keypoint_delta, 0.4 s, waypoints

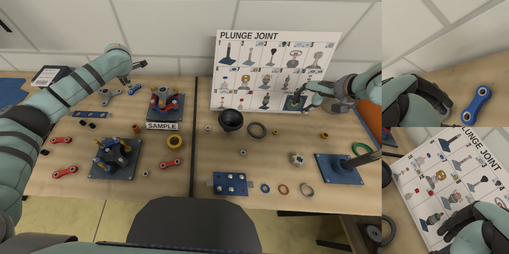R 343 379 308, 0 100 0, -29 0 96, 24, tips 13 21 105, 18 58 106, 3 58 105. L -281 472 504, 1 100 -1, 67 -1 -74, 27, tips 12 -20 105, 18 -60 105, 4 -59 105. Base. Camera 542, -1 86 52, 100 1 0

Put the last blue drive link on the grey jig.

R500500499502500498498500506t500499500m500500500 L504531530501501512495500491t500500500m500500500 B501499500
